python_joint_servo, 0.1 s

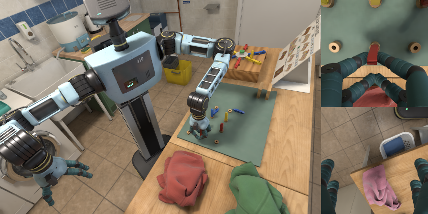R joints -51 85 69 114 -86 108 110, 361 -441 257, 0 0 -100, 0 100 0, 112, tips 19 -66 131, 19 66 131, -19 66 131, -19 -66 131. L joints 80 38 -98 110 -103 79 97, 409 102 62, 0 0 -100, 92 38 0, 5, tips 19 9 129, 19 -12 130, -19 -4 130, -19 5 130. Torso joints 722. Base. Camera 802 -257 776, -66 32 -68, 58 79 -19
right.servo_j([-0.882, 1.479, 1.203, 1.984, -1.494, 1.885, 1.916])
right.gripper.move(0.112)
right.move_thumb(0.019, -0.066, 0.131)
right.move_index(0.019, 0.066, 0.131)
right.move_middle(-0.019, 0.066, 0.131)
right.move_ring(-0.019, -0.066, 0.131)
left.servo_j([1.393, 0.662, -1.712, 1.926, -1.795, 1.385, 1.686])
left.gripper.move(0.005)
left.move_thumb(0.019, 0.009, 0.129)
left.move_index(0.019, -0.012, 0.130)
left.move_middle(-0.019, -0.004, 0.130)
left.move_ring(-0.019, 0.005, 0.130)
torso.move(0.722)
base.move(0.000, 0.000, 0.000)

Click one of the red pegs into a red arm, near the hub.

right.servo_j([-0.882, 1.479, 1.204, 1.985, -1.495, 1.886, 1.916])
left.servo_j([1.442, 0.702, -1.673, 1.981, -1.739, 1.439, 1.686])
left.gripper.move(0.000)
left.move_thumb(0.019, -0.017, 0.112)
left.move_index(0.019, 0.027, 0.100)
left.move_middle(-0.019, 0.034, 0.097)
left.move_ring(-0.019, -0.031, 0.099)
